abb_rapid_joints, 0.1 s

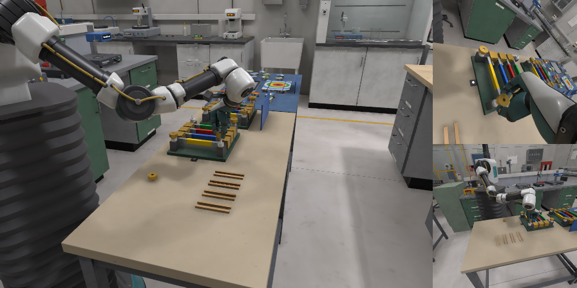R joints 36 29 68 61 -100 -77, 511 -356 957, 0 0 -100, 26 96 0, 24, tips 15 25 124, 21 65 126, 4 64 125, -12 58 122, -28 60 109. Torso joints 459. Base. Camera -176 -1062 1381, 62 66 -43, 72 -69 -1
MoveAbsJ [35.8,28.5,68.1,61.1,-100.0,-76.7], vmax, fine, tool0;
g_MoveTo 24.3;
Set_thumb [14.7,25.5,124.1];
Set_index [20.9,65.3,125.9];
Set_middle [3.7,64.1,125.4];
Set_ring [-12.3,57.5,121.7];
Set_little [-28.0,59.7,109.5];
Set_torso [459.0];
Set_base [0.0,0.0,0.0];

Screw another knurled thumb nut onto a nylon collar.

MoveAbsJ [35.9,28.5,68.0,61.1,-100.0,-76.7], vmax, fine, tool0;
g_MoveTo 9.6;
Set_thumb [15.7,32.0,123.2];
Set_index [20.9,58.9,124.0];
Set_middle [4.7,62.2,125.4];
Set_ring [-12.3,57.4,121.7];
Set_little [-28.0,59.6,109.5];
Set_base [0.2,0.1,0.0];
